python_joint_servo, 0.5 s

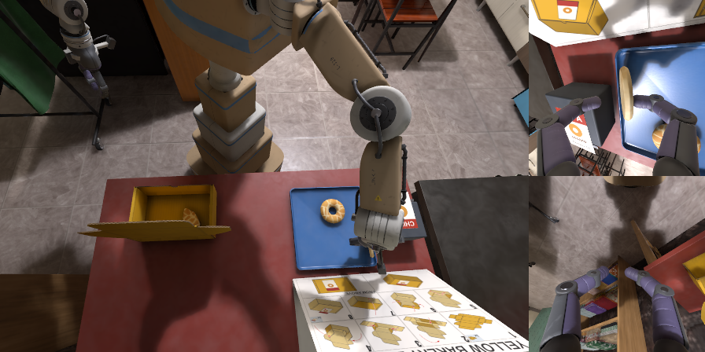R joints 98 12 -97 108 -84 -9 96, 391 -112 188, 26 0 -97, 0 100 0, 23, tips 0 -20 146, 0 19 146. L joints 83 78 -129 49 -60 6 -158, 138 782 63, -27 27 -92, 64 -67 -38, 41, tips 0 28 130, 0 -29 131. Torso joints 617. Base. Camera 450 579 800, -30 -22 -93, -68 73 5
right.servo_j([1.719, 0.204, -1.691, 1.883, -1.470, -0.158, 1.680])
right.gripper.move(0.023)
right.move_thumb(0.000, -0.020, 0.146)
right.move_index(0.000, 0.019, 0.146)
left.servo_j([1.454, 1.364, -2.259, 0.852, -1.051, 0.112, -2.757])
left.gripper.move(0.041)
left.move_thumb(0.000, 0.028, 0.130)
left.move_index(0.000, -0.029, 0.131)
torso.move(0.617)
base.move(0.000, 0.000, 0.000)

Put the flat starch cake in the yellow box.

right.servo_j([1.718, 0.204, -1.691, 1.882, -1.470, -0.157, 1.680])
right.move_index(0.000, 0.020, 0.146)
left.servo_j([1.447, 1.354, -2.254, 0.863, -1.051, 0.108, -2.738])
left.gripper.move(0.027)
left.move_thumb(0.000, 0.022, 0.130)
left.move_index(0.000, -0.020, 0.130)
